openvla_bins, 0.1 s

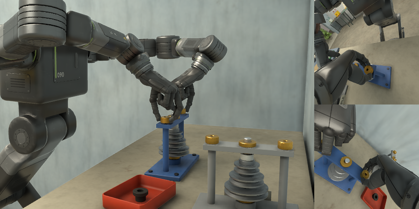R 24 36 1004, 1 99 16, 97 3 -26, 23, tips 15 27 124, 23 65 125, 6 66 125, -10 43 56, -22 42 51. L 80 13 1148, 1 99 14, 96 -5 28, 22, tips 15 -28 124, 24 -65 125, 6 -65 125, -10 -43 57, -22 -42 52. Base. Camera 1168, -1 -99 -15

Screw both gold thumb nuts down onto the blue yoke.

128 128 128 128 153 132 22 127 127 128 128 129 128 128 128 128 128 128 128 128 128 128 128 128 127 129 152 132 18 128 133 129 128 126 128 128 126 129 128 128 128 128 128 128 128 128 128
